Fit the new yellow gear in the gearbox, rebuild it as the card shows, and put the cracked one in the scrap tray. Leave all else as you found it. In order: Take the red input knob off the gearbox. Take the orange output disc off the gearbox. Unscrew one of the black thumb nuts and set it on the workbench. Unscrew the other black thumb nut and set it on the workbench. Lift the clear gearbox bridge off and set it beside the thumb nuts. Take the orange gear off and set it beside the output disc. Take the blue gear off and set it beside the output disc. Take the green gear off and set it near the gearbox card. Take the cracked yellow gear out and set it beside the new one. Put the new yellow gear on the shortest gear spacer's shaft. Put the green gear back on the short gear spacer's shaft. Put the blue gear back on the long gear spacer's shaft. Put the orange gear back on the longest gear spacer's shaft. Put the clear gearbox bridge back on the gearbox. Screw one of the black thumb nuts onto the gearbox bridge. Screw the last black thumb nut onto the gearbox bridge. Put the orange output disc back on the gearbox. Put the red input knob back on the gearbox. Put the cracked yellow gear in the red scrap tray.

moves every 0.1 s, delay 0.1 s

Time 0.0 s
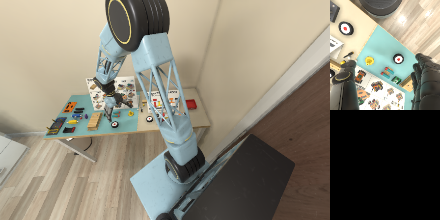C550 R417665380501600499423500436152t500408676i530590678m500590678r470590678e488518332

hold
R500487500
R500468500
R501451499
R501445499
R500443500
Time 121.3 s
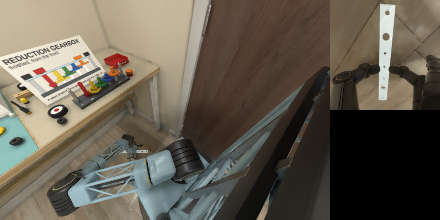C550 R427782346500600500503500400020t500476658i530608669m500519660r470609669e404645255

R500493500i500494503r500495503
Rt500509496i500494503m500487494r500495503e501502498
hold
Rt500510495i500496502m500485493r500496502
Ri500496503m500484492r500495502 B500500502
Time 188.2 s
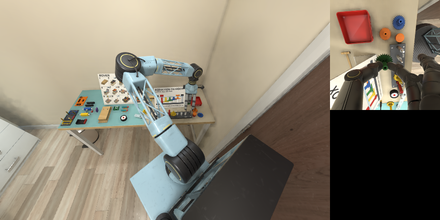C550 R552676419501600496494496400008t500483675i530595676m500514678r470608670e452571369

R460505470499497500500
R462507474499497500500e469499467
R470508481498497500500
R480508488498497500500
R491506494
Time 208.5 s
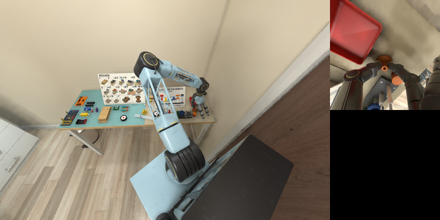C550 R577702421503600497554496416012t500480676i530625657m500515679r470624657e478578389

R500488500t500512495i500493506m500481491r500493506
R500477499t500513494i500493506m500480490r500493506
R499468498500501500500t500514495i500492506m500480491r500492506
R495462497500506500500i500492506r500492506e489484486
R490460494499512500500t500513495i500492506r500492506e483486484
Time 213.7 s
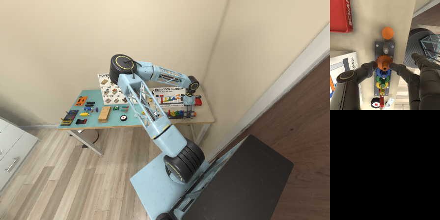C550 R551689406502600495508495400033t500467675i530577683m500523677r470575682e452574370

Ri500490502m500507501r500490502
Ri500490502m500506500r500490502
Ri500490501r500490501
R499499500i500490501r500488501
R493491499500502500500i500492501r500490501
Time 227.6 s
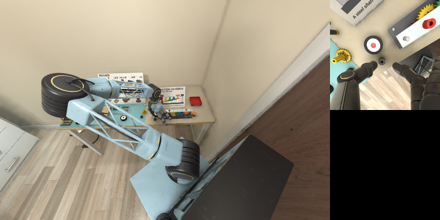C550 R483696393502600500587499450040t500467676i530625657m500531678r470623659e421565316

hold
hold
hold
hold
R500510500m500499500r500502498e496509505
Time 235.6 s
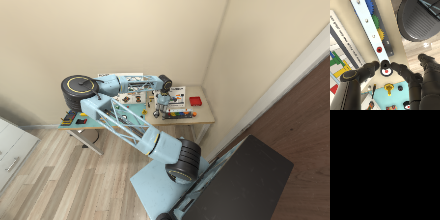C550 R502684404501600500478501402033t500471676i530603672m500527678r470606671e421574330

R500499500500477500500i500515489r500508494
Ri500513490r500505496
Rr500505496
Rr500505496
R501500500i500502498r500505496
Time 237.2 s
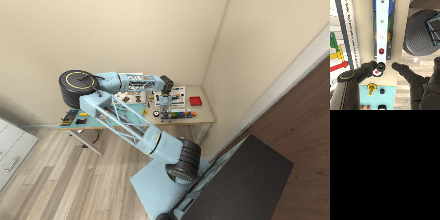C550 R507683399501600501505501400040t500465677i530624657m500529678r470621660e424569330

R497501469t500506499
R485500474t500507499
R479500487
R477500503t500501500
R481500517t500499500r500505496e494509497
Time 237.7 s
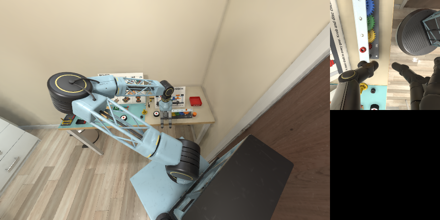C550 R502683388501600501505501400035t500471676i530624657m500529678r470621660e420568319

R490500528
R503500530
R516500527t500494501r500501499
R526500515t500490503
R533501498t500491502
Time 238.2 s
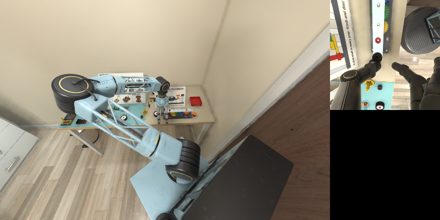C550 R501683401501600501507500400035t500470675i530624657m500529678r470625657e423570328

R524501481e505497507
R512501470t500501500
R499501469t500504499
R485500473t500507499
R478500486t500506499
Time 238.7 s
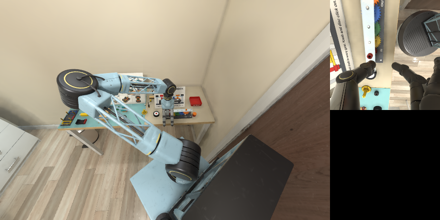C550 R507684390501600501505501400041t500465676i530624657m500529678r470625657e421567323

R476500502e490506482
R482500517t500502500e494509497
R490500528
R503500530
R516500527t500495501
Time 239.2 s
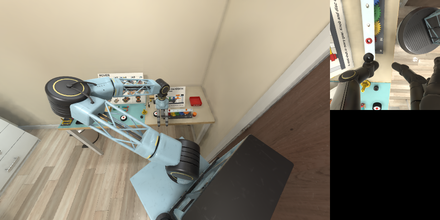C550 R498684396501600500506500400031t500475675i530624657m500529678r470625657e420570323

R527500515t500492502
R532501497t500495501e510499521
R523500481e504497505
R511500470t500502499
R499500468t500504499
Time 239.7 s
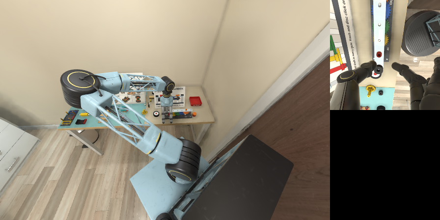C550 R508684396501600501506501400043t500463677i530624657m500529678r470625657e423569329

R485500472t500507498
R478500486t500505499
R477501502t500503500
R482501518t500501500e494509498
R490500528e499510513
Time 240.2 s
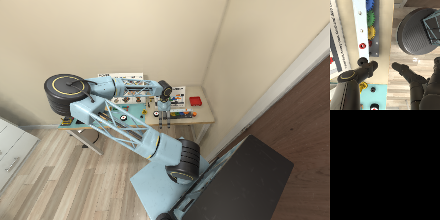C550 R499684390501600501505501400036t500469676i530624657m500529678r470625657e419569319

R503500530
R516500527
R527500515t500492502
R532501497t500495501
R523500481e505496506
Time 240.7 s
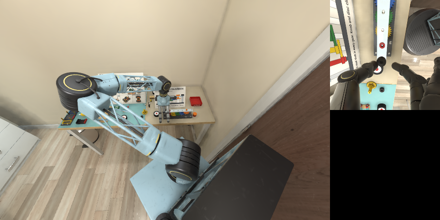C550 R504684401501600500506500400039t500466676i530624657m500529678r470625657e423570330

R511500470t500502500
R499500468t500505500
R486500472t500507499
R478500486
R476501502
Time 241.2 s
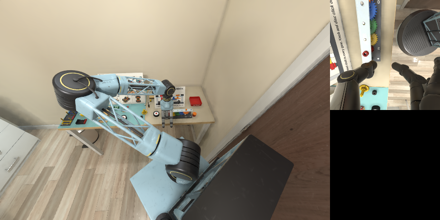C550 R504684388501600501505501400038t500468676i530624657m500529678r470625657e421567320

R482501517e494509498
R491500528e499510513
R503500530e504507523
R516500527t500494501
R527500515t500491502
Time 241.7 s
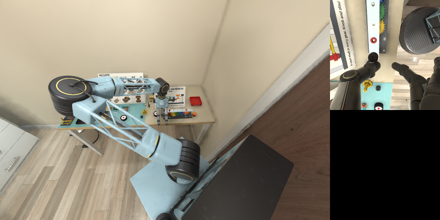C550 R498684398501600500506500400030t500476674i530624657m500529678r470625657e421571326

R533501498t500494502
R523500481
R511500470e499494491
R499500469t500505499e493496479
R486501473t500508498e490497471
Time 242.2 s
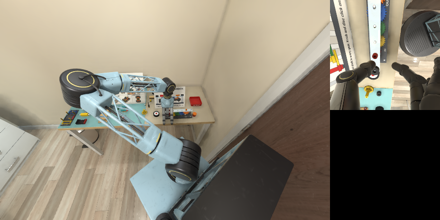C550 R508684393501600501505501400043t500463677i530624657m500529678r470625657e422569327

R478500486t500506499e489500472
R476500502t500503499e491504482
R482500517t500501500e495506497
R491500527e501507513
R503500529
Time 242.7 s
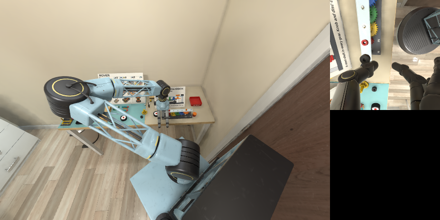C550 R498684392501600500505500400034t500472675i530624657m500529678r470625657e419571321

R516500527t500494501
R516500521t500490502
R504501512t500492502
R495501506t500496501
R505500503t500500501
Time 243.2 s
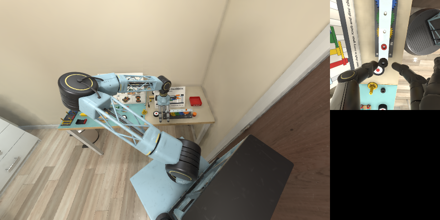C550 R499684403501600500506500400038t500468676i530624657m500529678r470625657e421572328

R515500503t500502500
R509500501
hold
hold
hold
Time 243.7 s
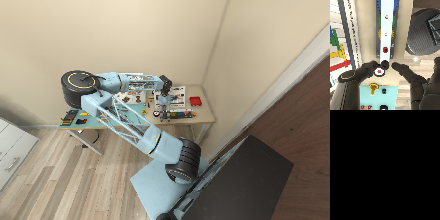C550 R503685403501600500505500400037t500468676i530624657m500529678r470625657e423571331

hold
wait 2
R501500500
R502500500
hold
hold
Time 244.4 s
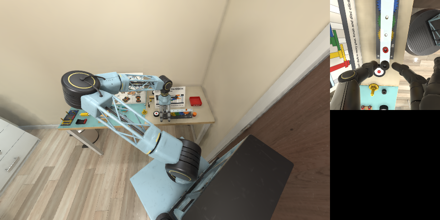C550 R503685403501600500505500400037t500469676i530624657m500529678r470625657e423571331

hold
R491500496e494503491
R485499493e491503484
R496499494
R514500497
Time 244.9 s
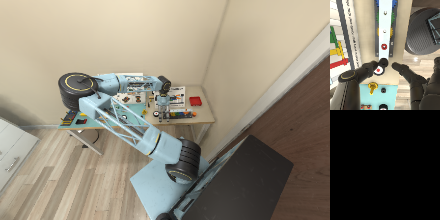C550 R499684402501600501506501400037t500469676i530624657m500529678r470625657e421572328

R523501495
R522500486t500502499
R515500475t500503499
R505500469e496495484
R491500471t500506498e490498474
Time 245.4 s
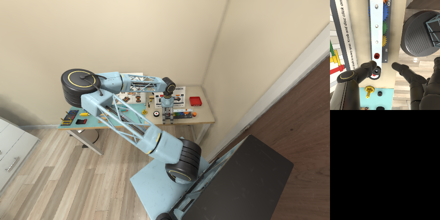C550 R508685394500600501505501400040t500466676i530624657m500529678r470625657e423569328

R481500479t500504499
R479500495t500501500
R479500510
R485501523
R495500530t500499500e501509518
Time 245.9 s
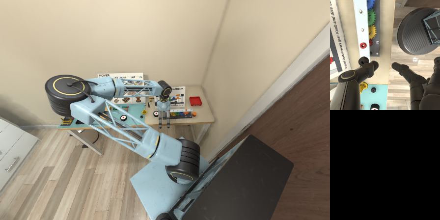C550 R499684391501600501505501400035t500470675i530624657m500529678r470625657e420570320

R509500530
R519500526t500489503
R512500519t500484505
R502503511t500482506
R502505505t500487503
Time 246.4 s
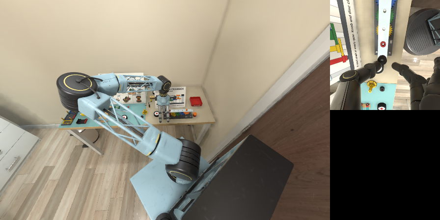C550 R499684402501600500506500400035t500471675i530624657m500529678r470625657e421572328

R512501502t500498500
R513500502t500504499
hold
hold
hold
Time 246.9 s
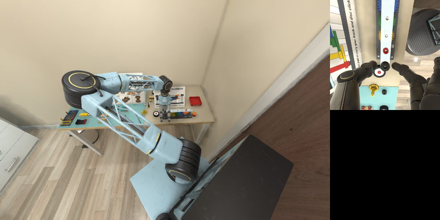C550 R503685404501600500505500400038t500468676i530624657m500529678r470625657e423572332

hold
R498499499500503500500t500504500m500497500
R496498498500506500500t500506500m500495500
R497499499500507500500e495506496
R499500500500507500500t500506500m500495500
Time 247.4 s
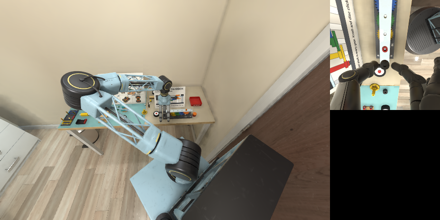C550 R502685403501600500500500400030t500472676i530624657m500525678r470625657e422573330

R500500500500507500500t500506500m500495500
R501500500500509500500t500501500m500499500
R500500500500521500500t500505498i500497503m500493498r500497502
R500500500500534500500t500513495i500495505m500482493r500494505
R500500499500540500500t500520491i500493506m500472487r500493506e491518500
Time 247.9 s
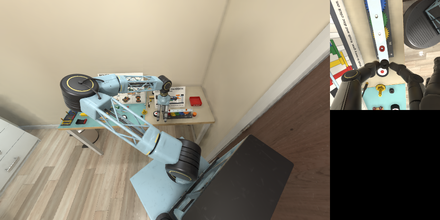C550 R502684403501600501473501404022t500475676i530623658m500520677r470623658e420576330

R500500499500541500500i500492506r500492506
R500500499500542501500t500522491i500492506m500474488r500492506
R500499499500542501500i500492506m500474488r500492506e494516501
R500499499500542500500i500492505m500473488r500492505
R500500498499542500500i500492505r500492505
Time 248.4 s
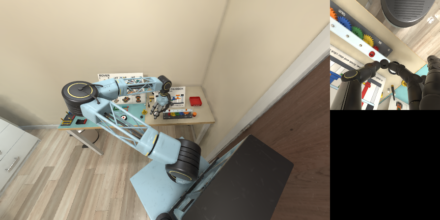C550 R501685404501600501414501449018t500476676i530612667m500517676r470612667e416586330

R500500496499542501500i500492505m500475489r500492505e495514501
R500500496500542501500i500492505m500476489r500492505e495514500
R499500496500542500500t500521492i500493504r500492504e495514499
R498500498500543500500e496515500
R498501498499543501500t500521492m500476489
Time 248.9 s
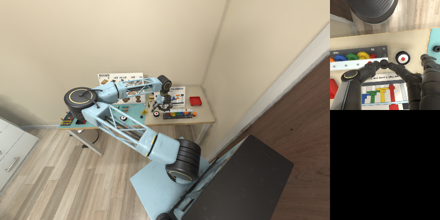C550 R502684404501600501403501524019t500476676i530600674m500518677r470599675e413593331

R498500498500542501500i500498501m500477490r500497501
R499501500500539501500t500520492e497512501
R498501500500525500500
R501500502500510500500t500520492i500499500
Ri500499500
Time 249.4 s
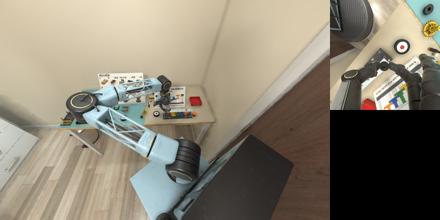C550 R501684403501600500434501575019t500476676i530598675m500518677r470595676e412598331

hold
Rt500515495i500499500m500482493
Rt500505498m500494498
Rt500499500i500501500m500501500
Ri500501500
hold
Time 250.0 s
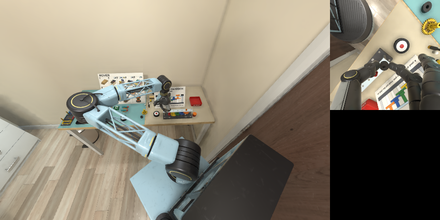C550 R502684404501600500434500576023t500474676i530597675m500520677r470595676e412597331

Rt500500499m500501500
R500499501t500498500m500503500
R499494500t500494500i500509495m500508500r500510495
R499488500500497500500t500494500i500517490r500519489
R500490500500483500500t500496500i500520487m500505501r500520488
R500497500500468500500t500499500i500516489r500518488e503489499
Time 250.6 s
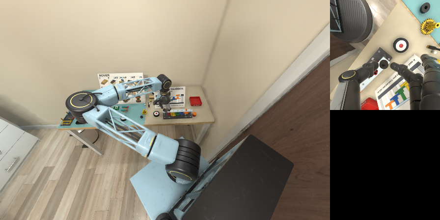C550 R501681404501600501431500572035t500469676i530609669m500527677r470608669e413594330

R500500499500460500500t500501500i500511491r500511492
R500500499500458499500i500507494r500507494
R500500499500459499500r500504496e504487498
R501500500500459500500i500503498
R501500500500459500500e505486499
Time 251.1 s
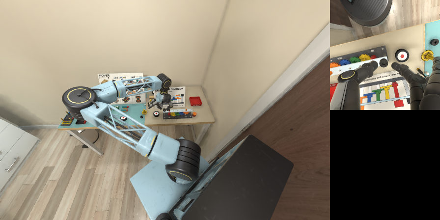C550 R501681403501600500400501507036t500469676i530623658m500528678r470623658e415587330

R501499500500459500500
R499500499500459499500
R500500499500459499500e505486498
R501500499500459500500
R501500500500458500500
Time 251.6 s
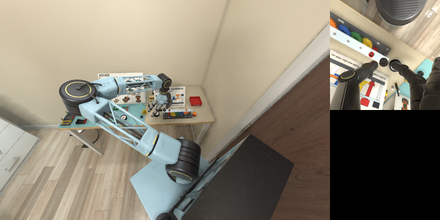C550 R501681403501600500424501435036t500469676i530625657m500528678r470624657e419578329

R501499500500457500500e507483498
R500499500500457499500
R499500500500458499500
R496495500500465500500
R489487499500477500500e502486486
